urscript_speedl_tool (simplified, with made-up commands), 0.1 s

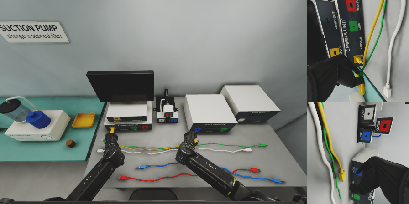R 248 684 284, 75 64 15, -19 0 98, 19, tips 13 17 104, 13 62 106, 5 36 63, -8 34 56, -18 33 50. L -267 665 265, -75 64 16, -26 -6 -97, 1, tips 11 -29 105, 14 -49 107, 5 -38 53, -8 -34 48, -18 -34 43. Base. Head 0 50. Camera 1589, 0 76 65, 100 0 0

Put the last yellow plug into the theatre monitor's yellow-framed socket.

right: speedl(in_tool([0.000, 0.000, 0.000, 0.00, 0.00, 0.00]), a=5)
right: rq_move(195)
right: set_thumb([0.000, 0.000, 0.000])
right: set_index([0.000, 0.000, 0.000])
right: set_middle([0.000, 0.000, 0.000])
right: set_ring([0.000, 0.000, 0.000])
right: set_little([0.000, 0.000, 0.000])
left: speedl(in_tool([0.006, -0.027, -0.080, 0.37, -0.09, 0.60]), a=5)
left: rq_move(255)
left: set_thumb([0.007, -0.009, -0.010])
left: set_index([0.005, 0.013, -0.011])
left: set_middle([0.000, 0.000, 0.000])
left: set_ring([0.000, 0.000, 0.000])
left: set_little([0.000, 0.000, 0.000])
set_base([0.000, 0.000, 0.00])
set_head([0.00, 0.00])
